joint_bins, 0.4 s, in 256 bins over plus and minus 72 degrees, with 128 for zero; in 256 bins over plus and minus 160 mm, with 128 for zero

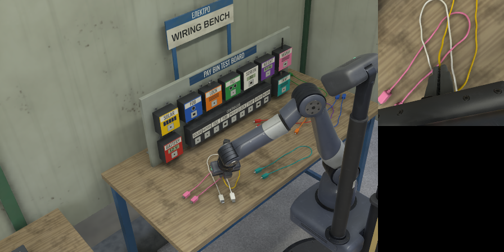R joints -58 30 89 -34 61 100, 389 324 57, 45 -21 -87, -42 -91 0, 2. Torso joints 405. Base. Camera -602 1150 1242, 67 -46 -58, -62 -78 -8

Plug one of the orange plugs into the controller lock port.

125 115 124 123 135 110 1 128 128 128 128
